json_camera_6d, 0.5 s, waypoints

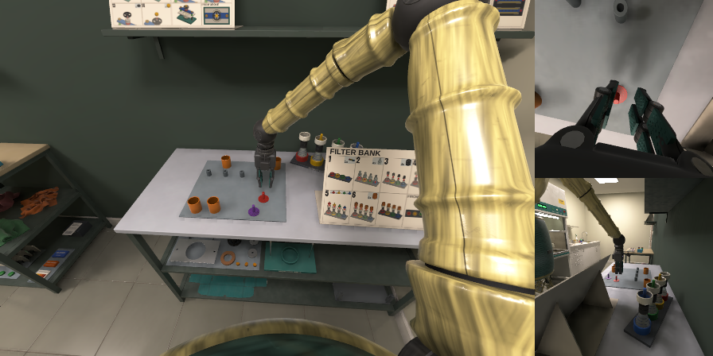R -7 12 839, 0 76 65, 100 4 -5, 30. Base. Head -13 40. Camera 644, 0 -76 -64
{"arm": {"position": [-0.007, 0.012, 0.839], "rotation": [0.065, -0.647, 0.760, 0.998, 0.041, -0.051], "gripper": 0.030}, "base": [0.000, 0.000, 0.000], "head": [-0.224, 0.700]}

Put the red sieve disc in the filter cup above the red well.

{"arm": {"position": [-0.016, 0.027, 0.841], "rotation": [0.064, -0.643, 0.763, 0.998, 0.042, -0.048], "gripper": 0.030}, "base": [0.000, 0.000, 0.000], "head": [-0.223, 0.700]}
